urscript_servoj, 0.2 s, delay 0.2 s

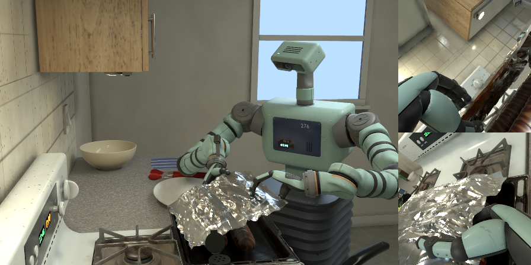R joints 48 35 -33 113 55 -77 160, 553 -19 132, 33 92 -22, 73 -40 -55, 56, tips 55 5 96, 18 72 105, 3 73 105. L joints 63 47 -32 64 144 -60 -49, 656 152 178, 31 -62 -72, -29 66 -69, 31, tips 13 -16 104, 18 -61 105, 4 -60 105. Torso joints 257. Camera 1599 646 562, -79 -57 -20, -59 81 1
servoj([0.8464, 0.6022, -0.5765, 1.9807, 0.9600, -1.3428, 2.7896]) # right
rq_move(79) # right
set_thumb([0.055, 0.005, 0.096]) # right
set_index([0.018, 0.072, 0.105]) # right
set_middle([0.003, 0.073, 0.105]) # right
servoj([1.1081, 0.8153, -0.5499, 1.1233, 2.5095, -1.0430, -0.8585]) # left
rq_move(157) # left
set_thumb([0.013, -0.016, 0.104]) # left
set_index([0.018, -0.061, 0.105]) # left
set_middle([0.004, -0.060, 0.105]) # left
set_torso([0.257])

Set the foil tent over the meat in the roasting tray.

servoj([0.8489, 0.6045, -0.5764, 1.9784, 0.9624, -1.3429, 2.7857]) # right
rq_move(78) # right
set_thumb([0.052, 0.004, 0.097]) # right
set_index([0.019, 0.072, 0.105]) # right
set_middle([0.003, 0.074, 0.105]) # right
servoj([1.1121, 0.8120, -0.5541, 1.1195, 2.5053, -1.0425, -0.8559]) # left
rq_move(165) # left
set_thumb([0.013, -0.017, 0.103]) # left
set_index([0.018, -0.060, 0.105]) # left
set_middle([0.004, -0.058, 0.105]) # left
